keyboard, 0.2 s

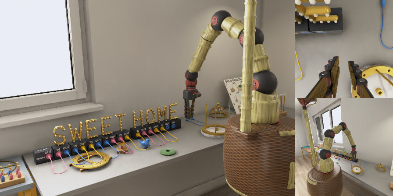R 265 555 1853, -4 100 7, 84 -1 54, 22. Base. Camera 671, -1 22 97, 100 3 0

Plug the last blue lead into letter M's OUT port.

> d1 f3 w20 e1
